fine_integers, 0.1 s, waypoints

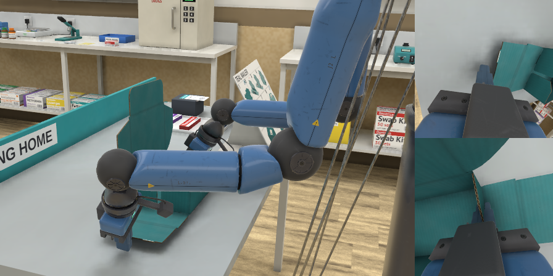R 498 -160 21, 50 5 -87, -3 -100 -7, 7. L 485 264 26, 16 -37 -91, -2 -93 38, 0. Base. Camera 84 1049 546, 26 -91 -31, -96 -28 2
49777,-15996,2142,-29732,680,-7937,663,48538,26399,2558,27454,162,2276,0,0,0,0

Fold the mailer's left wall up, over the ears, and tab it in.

49816,-16081,1932,-29663,678,-8000,5,48659,26342,2477,27519,179,2327,0,21,8,-1
